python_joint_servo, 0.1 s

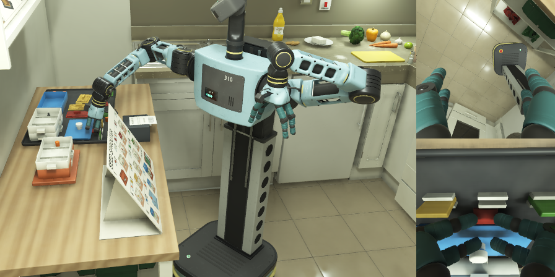R joints 99 113 -120 115 -119 61 144, 329 -546 6, 23 -21 -95, 67 74 0, 18, tips 19 -17 109, 19 17 109, -19 14 107, -19 -13 107. L joints 34 111 7 132 -47 106 -51, 260 309 325, 0 0 -100, -8 -100 0, 112, tips 19 66 131, 19 -66 131, -19 -66 131, -19 66 131. Torso joints 705. Base. Camera 1303 895 927, -68 -54 -49, -64 77 4
right.servo_j([1.735, 1.973, -2.101, 2.013, -2.070, 1.058, 2.510])
right.gripper.move(0.018)
right.move_thumb(0.019, -0.017, 0.109)
right.move_index(0.019, 0.017, 0.109)
right.move_middle(-0.019, 0.014, 0.107)
right.move_ring(-0.019, -0.013, 0.107)
left.servo_j([0.596, 1.930, 0.115, 2.310, -0.824, 1.859, -0.892])
left.gripper.move(0.112)
left.move_thumb(0.019, 0.066, 0.131)
left.move_index(0.019, -0.066, 0.131)
left.move_middle(-0.019, -0.066, 0.131)
left.move_ring(-0.019, 0.066, 0.131)
torso.move(0.705)
base.move(0.000, 0.000, 0.000)

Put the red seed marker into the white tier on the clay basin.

right.servo_j([1.733, 1.991, -2.079, 2.035, -2.068, 1.079, 2.506])
right.gripper.move(0.004)
right.move_thumb(0.019, -0.014, 0.108)
right.move_index(0.019, 0.012, 0.107)
left.servo_j([0.597, 1.930, 0.114, 2.310, -0.824, 1.859, -0.892])
